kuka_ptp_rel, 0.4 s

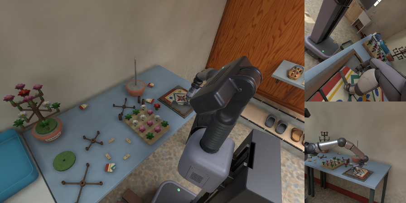R joints 151 64 -46 64 9 -81 -151, 253 -543 40, 1 0 -100, 21 98 0, 22, tips 13 15 104, 12 61 105, 5 38 53, -8 36 47. Torso joints 728. Base. Camera 98 372 867, 33 -64 -69, -86 -50 5

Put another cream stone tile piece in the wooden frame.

PTP_REL {A1 -0.12, A2 0.19, A3 0.07, A4 -0.11, A5 -0.06, A6 0.06, A7 -0.08}
GRIP(20.9)
SET_thumb({thumb_x -1.0, thumb_y -16.5, thumb_z 2.9})
SET_index({index_x -1.6, index_y 15.3, index_z 3.0})
